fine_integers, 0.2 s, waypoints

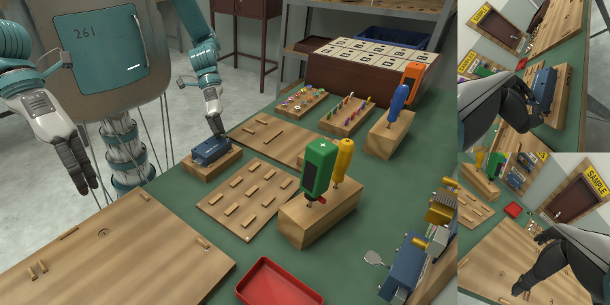R 424 -209 1005, 0 0 -100, 100 0 0, 96, tips 15 -12 123, 21 106 124, 4 106 125. L 359 159 861, 21 8 -97, -82 56 -13, 5, tips 17 -32 106, 18 -60 108, 7 -44 72. Base. Camera 884 -252 1317, -60 51 -61, 67 75 -3
42359,-20898,100486,-22205,-22194,17,9600,1501,-1200,12308,2122,10562,12426,404,10632,12533,35893,15895,86061,-13745,25744,-368,487,1709,-3225,10650,1830,-6049,10758,674,-4376,7212,0,0,0

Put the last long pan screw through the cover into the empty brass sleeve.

42356,-20926,100478,-22213,-22217,-5,9600,1500,-1198,12309,2123,10560,12426,403,10630,12534,35972,15962,87361,-13744,25743,-372,583,1716,-3181,10652,1825,-6056,10752,605,-4369,7407,6,6,2
